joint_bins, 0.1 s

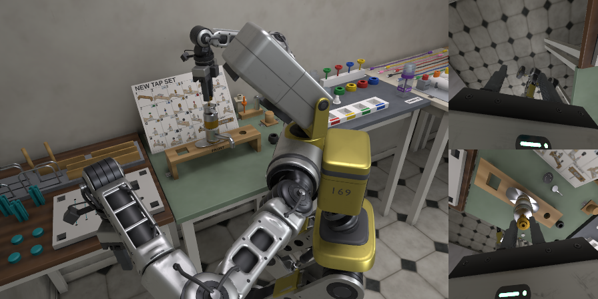R joints 135 47 -106 95 -58 105 -130, 406 -232 1065, 0 0 -100, -4 -100 0, 25. L joints 124 77 -99 108 105 -110 -131, 360 380 980, 0 0 -100, 29 -96 0, 65. Torso joints 286. Base. Camera -19 720 1535, 31 -77 -56, -94 -32 -8

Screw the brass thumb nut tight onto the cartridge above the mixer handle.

126 129 128 130 127 126 129 46 128 128 128 128 128 128 128 150 128 128 128 128
